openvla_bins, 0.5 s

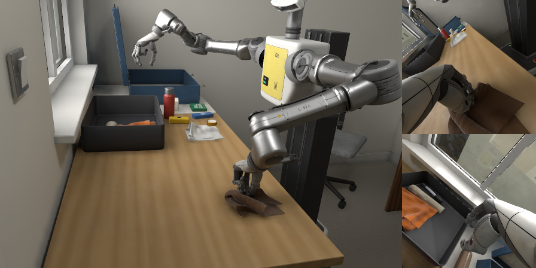R -270 -348 1602, -5 93 37, -94 8 -33, 39, tips 14 23 134, 26 78 135, 7 78 135, -11 43 71. L 145 187 1023, -5 93 36, 36 36 -86, 0, tips 19 -48 129, 24 -65 133, 6 -63 132, -11 -43 68. Base. Camera 551, 5 -93 -36

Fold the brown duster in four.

128 128 128 128 128 128 96 128 128 128 128 128 128 128 128 128 128 128 128 129 130 126 128 128 128 0 127 136 133 128 127 129 128 128 130 128 127 124 128 128 128
